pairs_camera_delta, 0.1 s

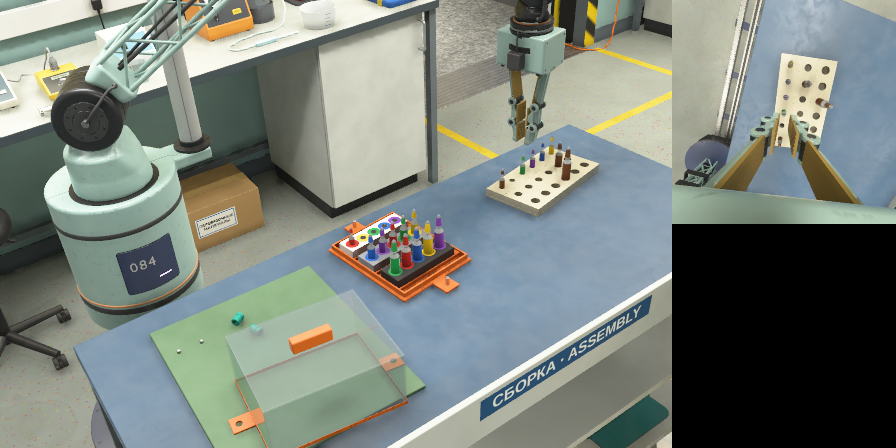R 430 -210 1659, 9 82 56, 68 36 -64, 19. Base. Camera 930, -9 -82 -56

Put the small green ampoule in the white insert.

position x=+3 y=+27 z=+19 | base forward=+0 left=+0 turn_left=+0.0
